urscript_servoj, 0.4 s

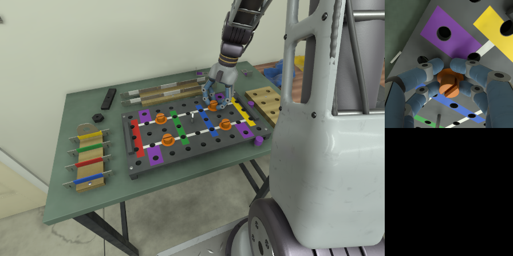R joints 17 28 111 13 47 114, 774 -103 26, -4 19 -98, -77 -63 -9, 7, tips 19 -14 144, 18 10 143, -18 20 146, -18 -19 146. Torso joints 373. Camera 300 163 461, 64 -23 -73, -34 -94 0
servoj([0.2985, 0.4814, 1.9379, 0.2319, 0.8280, 1.9825])
rq_move(240)
set_thumb([0.019, -0.014, 0.144])
set_index([0.018, 0.010, 0.143])
set_middle([-0.018, 0.020, 0.146])
set_ring([-0.018, -0.019, 0.146])
set_torso([0.373])

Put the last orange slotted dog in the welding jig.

servoj([0.2987, 0.4800, 1.9368, 0.2317, 0.8311, 1.9829])
rq_move(179)
set_thumb([0.019, -0.026, 0.147])
set_index([0.018, 0.028, 0.147])
set_middle([-0.018, 0.027, 0.147])
set_ring([-0.018, -0.027, 0.147])
